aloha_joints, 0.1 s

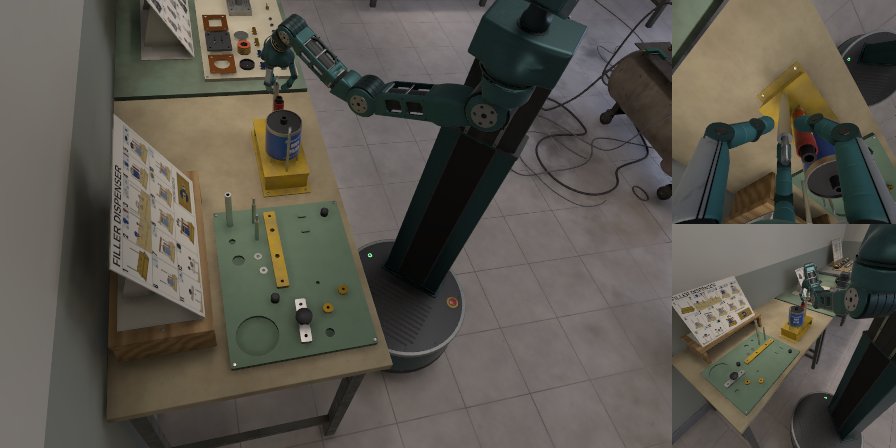R joints 92 58 57 -14 -78 -159, 35 -624 976, 1 0 -100, 42 91 1, 29, tips 0 -22 152, 20 11 152, -20 11 152. Torso joints 642. Base. Camera 1084 73 1974, -56 -22 -80, -51 85 13
[1.603, 1.018, 0.997, -0.246, -1.368, -2.772, 0.19, 0.000, -0.022, 0.152, 0.020, 0.011, 0.152, -0.020, 0.011, 0.152, 0.642, 0.000, 0.000, 0.000]

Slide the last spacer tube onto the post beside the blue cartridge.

[1.603, 1.031, 1.006, -0.245, -1.390, -2.778, 0.20, 0.000, -0.023, 0.153, 0.020, 0.011, 0.152, -0.020, 0.011, 0.152, 0.642, 0.000, 0.000, 0.000]
